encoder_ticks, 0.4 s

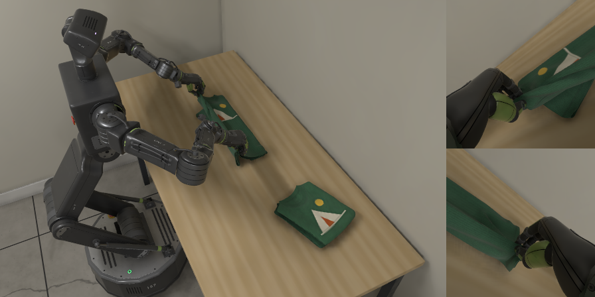R joints 88 59 -111 121 26 -58 87, 493 -224 78, 17 1 -99, 99 1 17, 0, tips 18 50 120, 22 60 126, 4 52 124, -12 51 122, -28 53 109. L joints 65 55 -85 123 23 -70 80, 482 190 76, 17 -1 -98, -98 -1 -17, 0, tips 15 -45 121, 16 -60 125, 3 -58 124, -12 -54 122, -28 -56 110. Torso joints 411. Base. Camera -6 -1287 1261, 27 65 -71, 91 -41 -3
3044,2718,781,3422,2339,1392,3043,0,18,50,120,22,60,126,4,52,124,-12,51,122,-28,53,109,2784,2679,1077,3449,2308,1252,2954,0,15,-45,121,16,-60,125,3,-58,124,-12,-54,122,-28,-56,110,411,0,0,2048

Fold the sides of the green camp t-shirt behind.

2959,2746,776,3472,2171,1368,3131,0,22,79,101,19,33,114,5,44,119,-12,52,122,-28,53,109,2704,2700,1054,3500,2149,1246,3029,0,21,-78,100,20,-36,114,4,-48,120,-12,-54,122,-28,-56,110,411,0,0,2048
